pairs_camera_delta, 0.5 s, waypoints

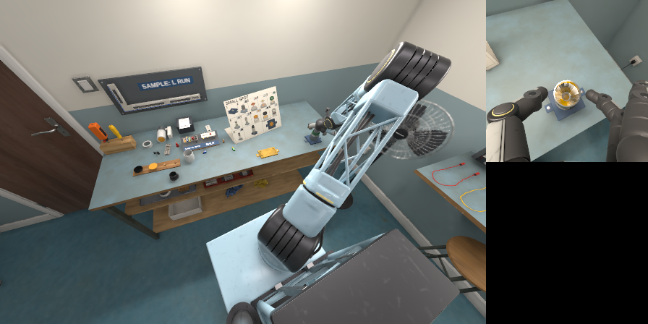R 522 -233 1123, 12 -4 99, 98 14 -11, 71, tips 0 -48 176, 30 120 161, 0 46 178, -30 122 159. Base. Camera 858, 0 -61 -79

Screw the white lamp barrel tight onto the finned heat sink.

position x=-63 y=-6 z=-45 rotation rx=-4.2 ry=-0.2 rz=-13.1 grip=+5 thumb thumb_x=+0 thumb_y=-3 thumb_z=+0 index index_x=+0 index_y=+2 index_z=-2 middle middle_x=+0 middle_y=+2 middle_z=+0 ring ring_x=+0 ring_y=+3 ring_z=-3 | base forward=+0 left=+0 turn_left=+0.0
